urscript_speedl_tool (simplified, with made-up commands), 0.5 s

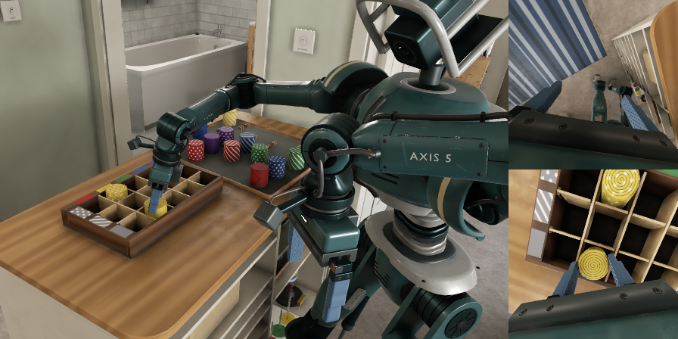R -216 584 918, -25 97 0, 0 0 100, 54. L 104 406 455, 0 100 0, -31 0 95, 110. Base. Camera 659, 3 46 89, 100 -6 0

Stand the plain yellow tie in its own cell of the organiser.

right: speedl(in_tool([-0.003, 0.000, 0.011, 0.00, 0.00, 0.00]), a=5)
right: rq_move(107)
left: speedl(in_tool([0.000, 0.000, 0.000, 0.00, 0.00, 0.00]), a=5)
left: rq_move(0)
set_base([0.000, 0.000, 0.000])
